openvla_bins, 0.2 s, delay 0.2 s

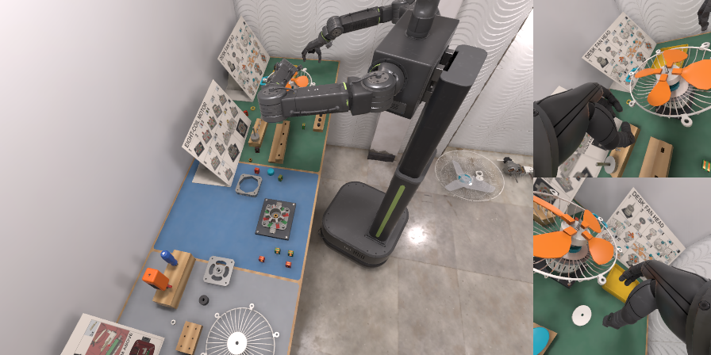R 234 -606 1527, 9 56 82, -94 -22 25, 64, tips 13 1 105, 20 78 106, 5 78 106, -9 33 56, -18 33 50. L 55 -400 1358, 20 48 86, 65 59 -48, 12, tips 14 -22 90, 15 -56 92, 5 -37 62, -8 -34 55, -18 -34 49. Base. Camera 1127, -9 -57 -82

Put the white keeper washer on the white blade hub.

132 148 157 128 128 128 202 128 128 128 128 128 128 128 128 128 128 128 128 128 128 128 128 128 128 128 128 128 36 128 128 128 128 128 128 128 128 128 128 128 128 128 128 128 128 128 128
